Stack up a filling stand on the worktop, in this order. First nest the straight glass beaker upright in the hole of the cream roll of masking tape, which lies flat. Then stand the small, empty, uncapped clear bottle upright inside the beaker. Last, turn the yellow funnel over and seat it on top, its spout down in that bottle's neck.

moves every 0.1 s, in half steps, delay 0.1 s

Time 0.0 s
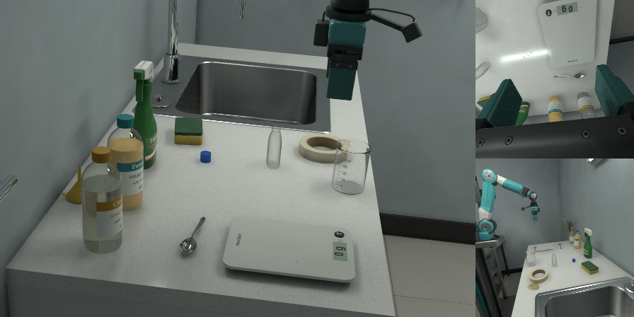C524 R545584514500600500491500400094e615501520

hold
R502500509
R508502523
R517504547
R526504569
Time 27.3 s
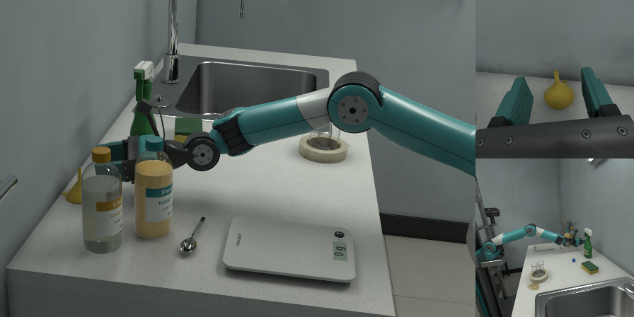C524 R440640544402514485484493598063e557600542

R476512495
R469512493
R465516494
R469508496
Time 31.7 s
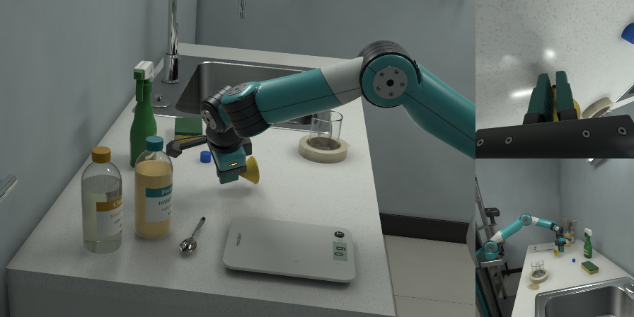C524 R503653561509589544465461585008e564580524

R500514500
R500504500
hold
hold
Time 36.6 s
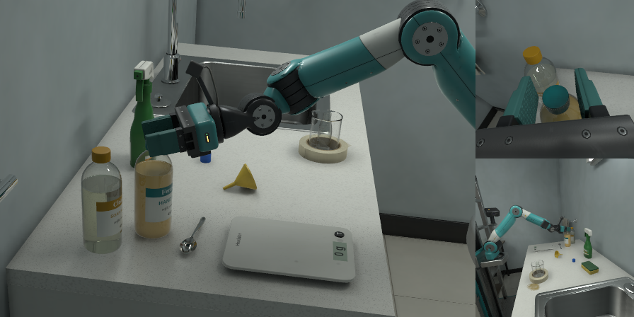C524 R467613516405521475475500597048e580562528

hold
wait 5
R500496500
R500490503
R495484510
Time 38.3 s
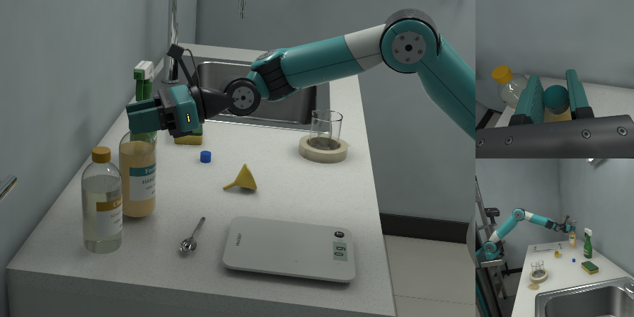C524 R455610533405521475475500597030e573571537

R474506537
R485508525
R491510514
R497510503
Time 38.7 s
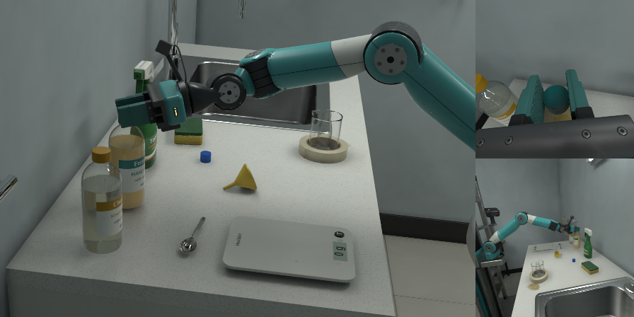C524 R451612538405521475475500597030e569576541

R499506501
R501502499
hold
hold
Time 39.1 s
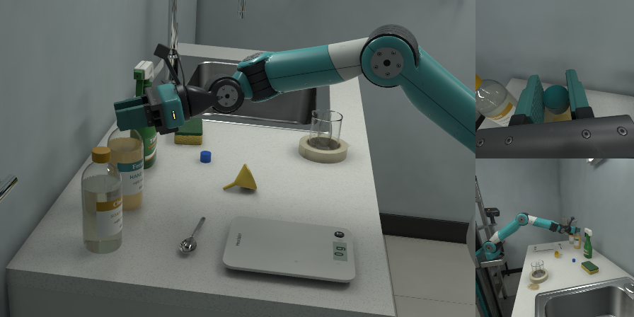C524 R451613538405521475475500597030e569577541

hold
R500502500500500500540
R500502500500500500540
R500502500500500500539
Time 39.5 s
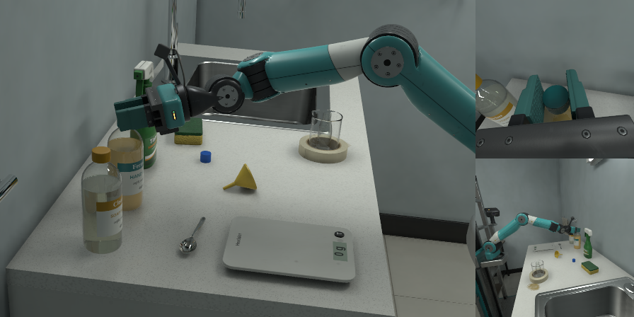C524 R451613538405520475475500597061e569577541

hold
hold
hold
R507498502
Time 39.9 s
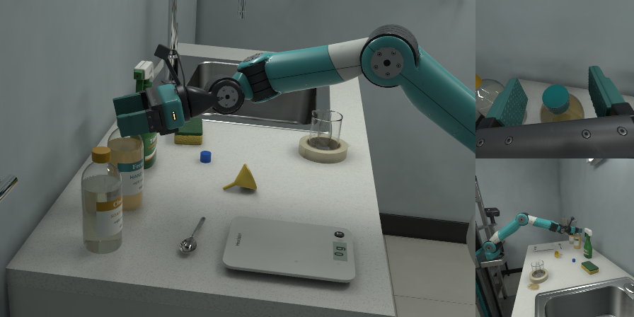C524 R451613538405520475475500597079e569577541

R518494505
R538488511501500499500
R556486516503500497500
R567486520514498498500
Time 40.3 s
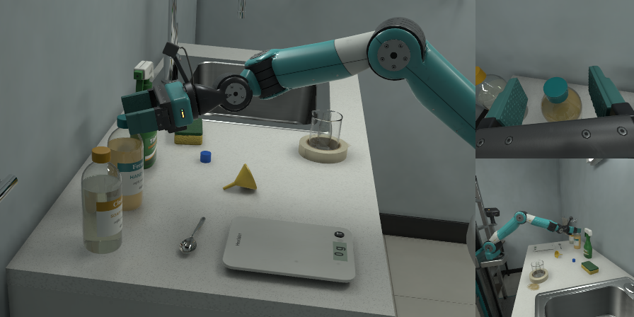C524 R460611541405522476475499597079e574570542

R563494518528494498500
R554502521547490500500
R546508517562484502500
R543510517571480503500
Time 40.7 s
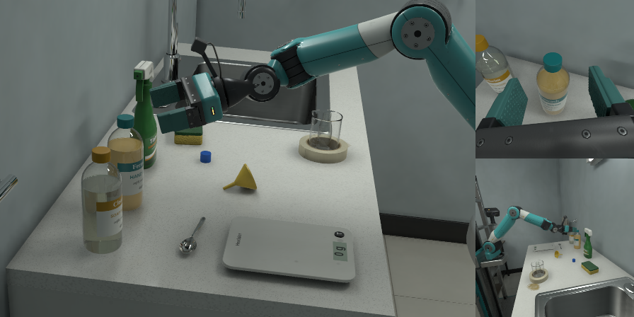C524 R470611544407528477469470590079e582563543

R545510516572478501500
R547510519574476500500
R549512517574474500500
R549514517572472501500
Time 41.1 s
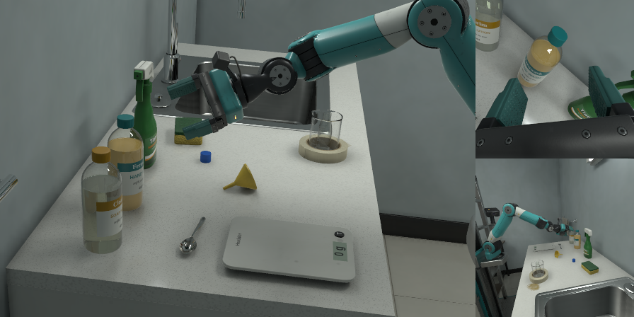C524 R479614548410539479457431558079e589557542

R550514519571470500500
R547516522569470498500
R545516519568466500500
R543516517568464500500
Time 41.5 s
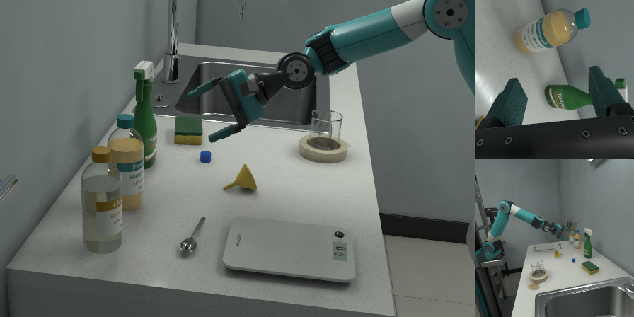C524 R490617552415549482449414507079e595553542

R542516519567462498500
R542516516564462498500
R544522522564460498500
R544524522562458497500
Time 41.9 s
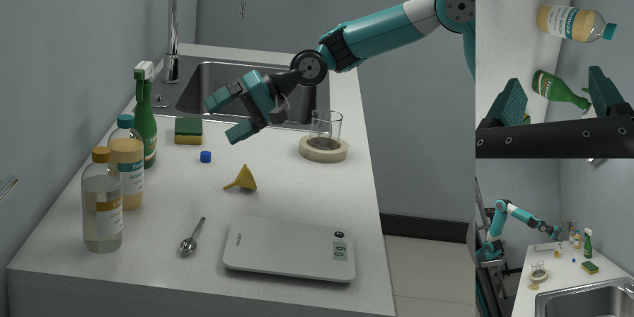C524 R499620556420558484454424454079e599551543

R546530523560456494500
R546532523558454492500
R543534523554454494500
R539536521553452495500
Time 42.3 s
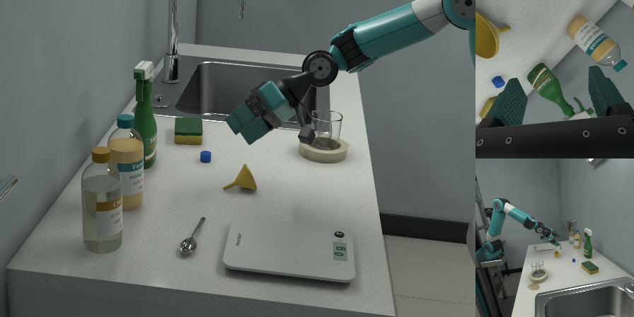C524 R508627560427567486473453416079e602550544

R535538520551450493500
R530536518550448495500
R528534518547446495500
R526534517540452496500
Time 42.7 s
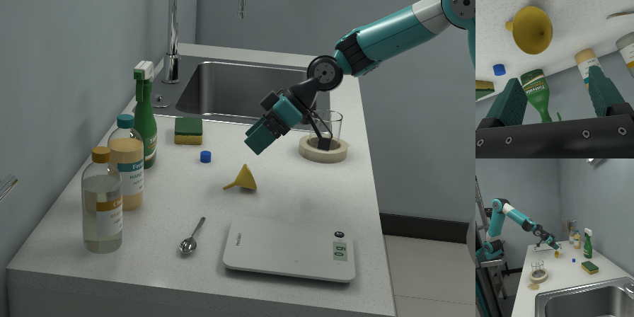C524 R515635565436576485511490401079e602551546

R522536515528464495500
R517534512519480496500
R510526507507492499500
R506516503501498499500
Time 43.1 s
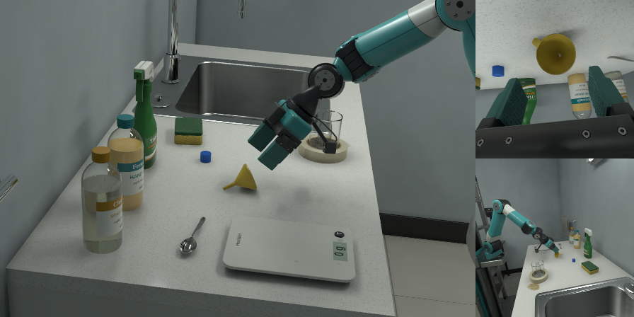C524 R518642567440578486524500403079e601552548

hold
R501502499
hold
hold
R499504499500496500500
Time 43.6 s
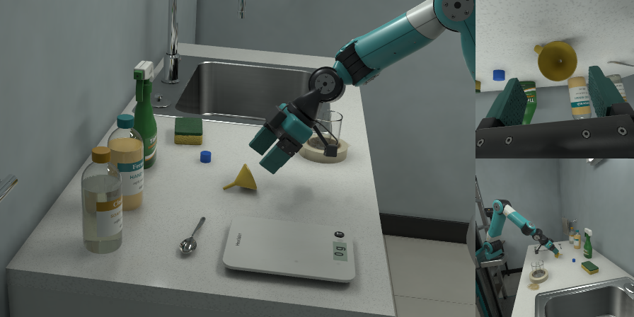C524 R519642567440579486524500403079e600553549

R496512496500492500500
R490524493500490500500
R483532491500490500500
R478540488
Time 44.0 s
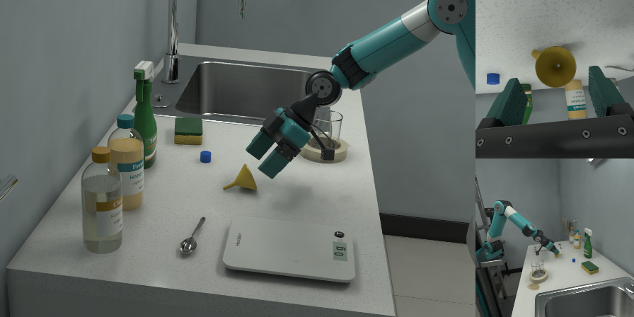C524 R517647566441579482530500405079e597555551

R476540489
R482532492
R489520497
R493510498
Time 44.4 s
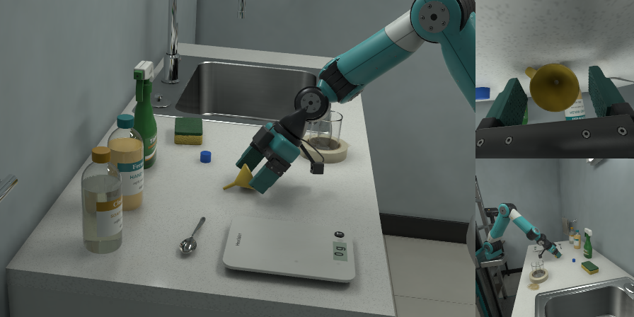C524 R513654564442579481531500405079e591559552

hold
hold
hold
R500500500500500500475
hold
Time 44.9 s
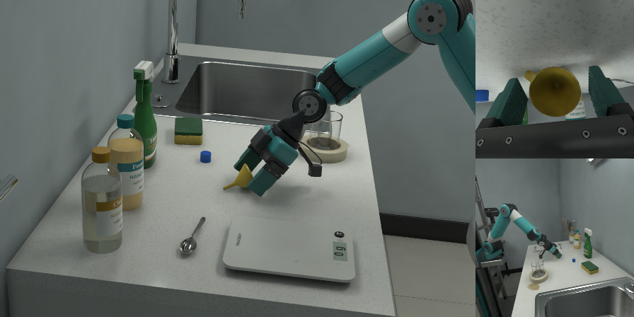C524 R512654564441579481531500405078e591560553

hold
hold
R501492501500500500497
R504478504
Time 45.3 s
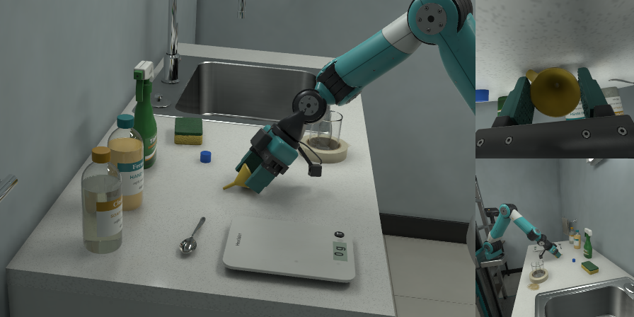C524 R513653564441579481531500405055e591560553

R512460513504500499500
R522446526516496496500
R532444541533486491500
R542446554554474485500
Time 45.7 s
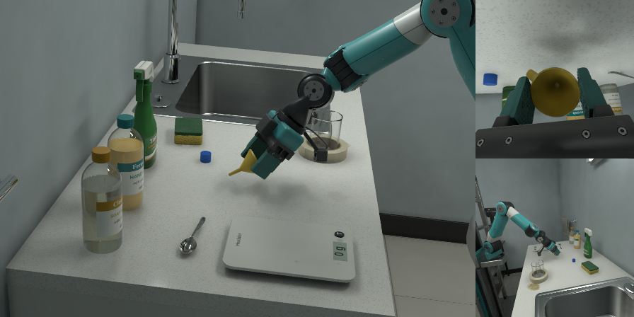C524 R517644569444582488535510407054e598554549

R550454566566464477500
R557458570569460469500
R562458579567460460500
R566458580560464456500
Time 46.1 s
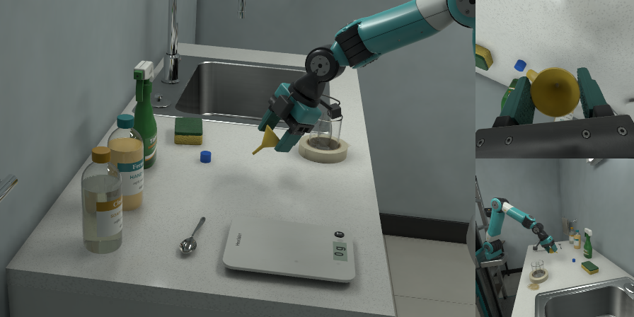C524 R528635583462591516562538432054e605548542

R569456583550468451500
R572456583543472446500
R569458581533476448500
R565462573525480447500
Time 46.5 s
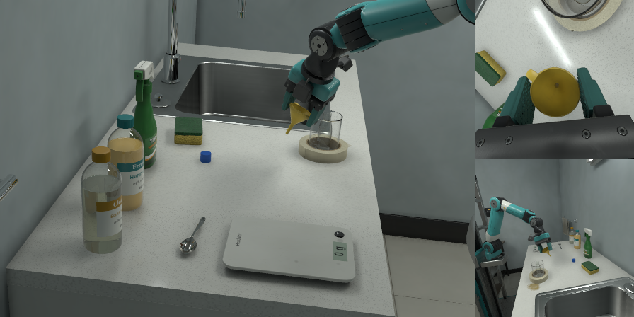C524 R542626600488591539586529458054e606548541

R560464567515484448500
R552468559508488452500
R542476548504494466500
R534484537504500480500
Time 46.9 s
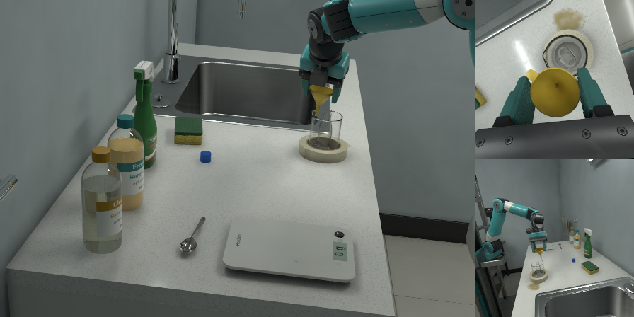C524 R553619612512589545595503468054e600551544

R526490528502504490500
R515496519500504497500
R508498512500504500500
R504500504501502501500
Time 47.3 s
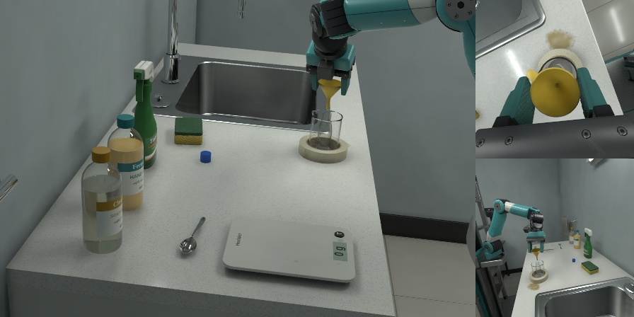C524 R557618616517588545594500465054e600552546

hold
hold
hold
R499504501501500499500
R499512501504500499500
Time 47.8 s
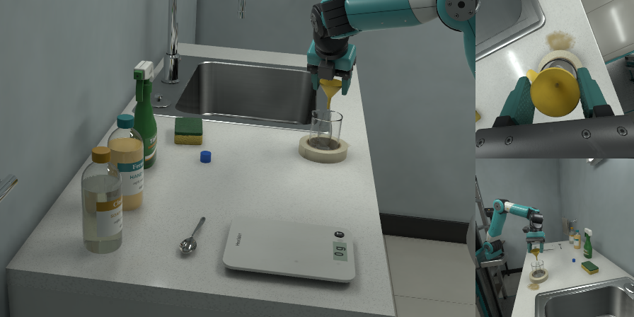C524 R557618617517588545594500465054e600552546

R499526501504500499500
R500534500
R499536501
R500532500
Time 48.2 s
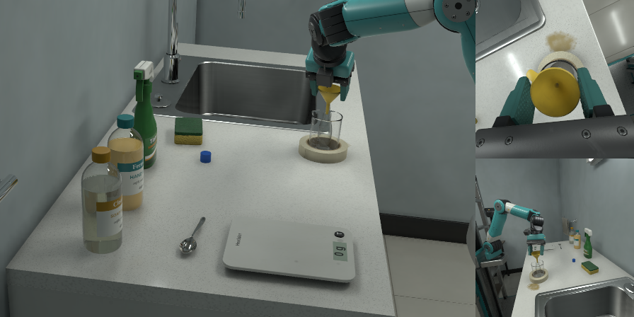C524 R557624617518586547594500465054e598553547

R500524500
R501514499
hold
hold
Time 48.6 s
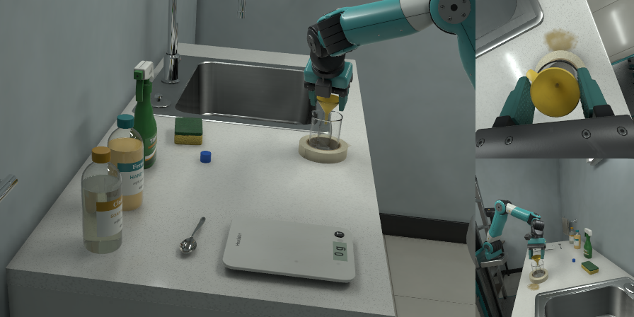C524 R557628617518586547594500465054e598553547

hold
R500500500500500500526
hold
hold
hold
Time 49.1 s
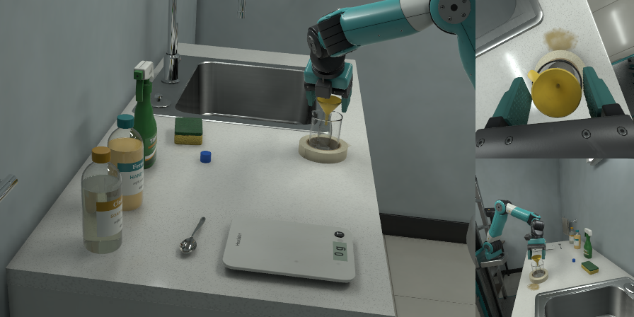C524 R557628617517586547594500465080e598553547

R499494499
R499486499
R499472496
R499456493
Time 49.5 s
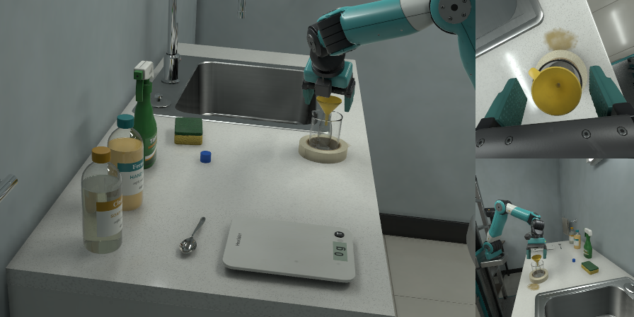C524 R557626617517586547594500465080e598553547

R498440489
R494430484
R492426483
R494426481
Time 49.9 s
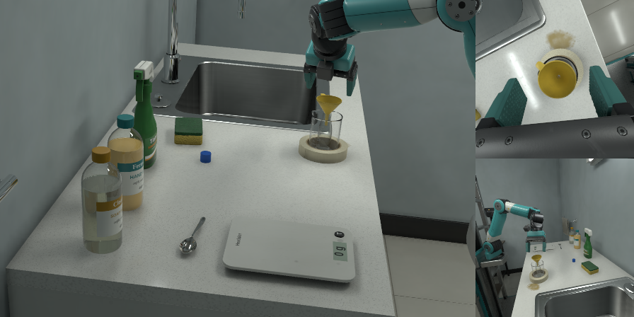C524 R556613614517586547594500465080e600551543

R494438484
R495454488
R497474494
hold
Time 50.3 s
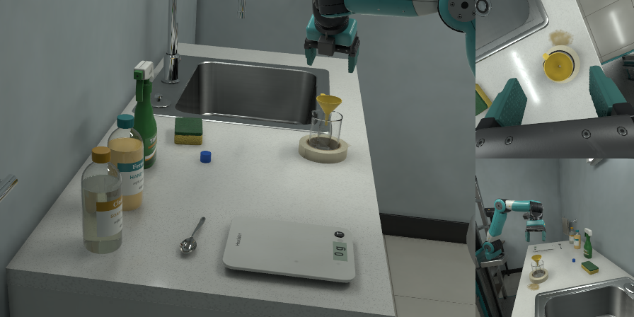C524 R555601611517587547594500465080e599551542

hold
R500500500
hold
hold
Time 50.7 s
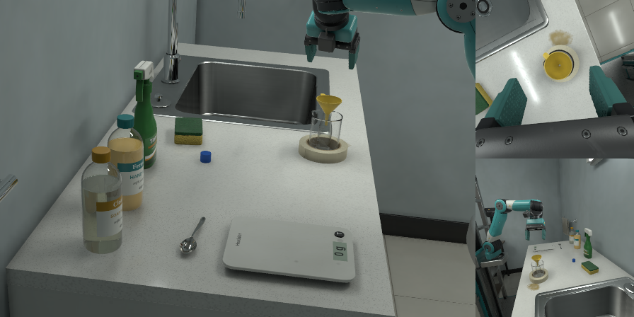C524 R555600611517586547594500465080e599551542

hold
hold
hold
hold
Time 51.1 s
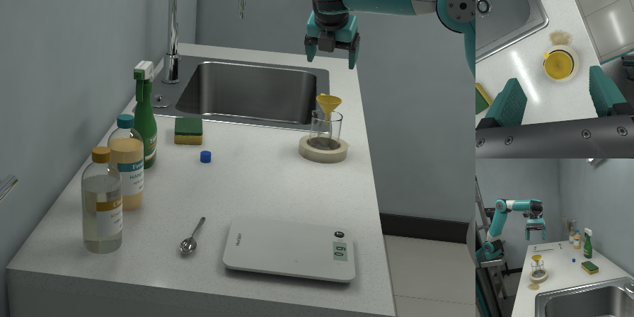C524 R555600611518586547594500465080e599551542

hold
hold
hold
hold
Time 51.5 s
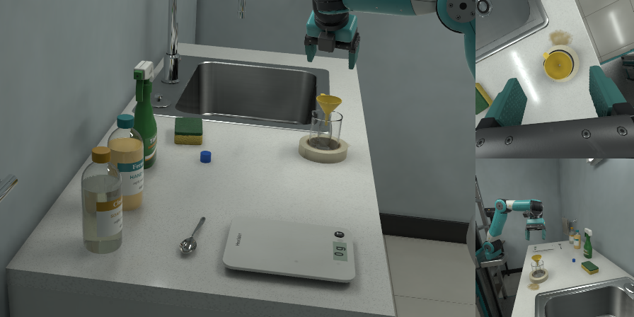C524 R555601611518586547594500465080e599551542

done
